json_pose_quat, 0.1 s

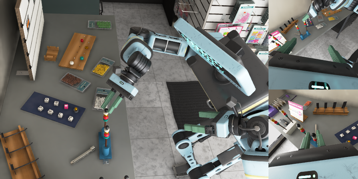R 642 14 991, 67 46 -57, 56 -83 0, 21. L 378 191 1072, 60 -62 -50, -79 -53 -30, 110. Base. Camera 830 684 1832, -27 -64 -72, -95 28 11
{"right": {"position": [0.642, 0.014, 0.991], "rotation": [0.138, -0.848, -0.261, -0.440], "gripper": 0.021}, "left": {"position": [0.378, 0.191, 1.072], "rotation": [0.113, 0.726, -0.470, 0.489], "gripper": 0.110}, "base": [0.000, 0.000, 0.000]}

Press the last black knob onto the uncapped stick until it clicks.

{"right": {"rotation": [0.138, -0.849, -0.261, -0.439], "gripper": 0.025}}
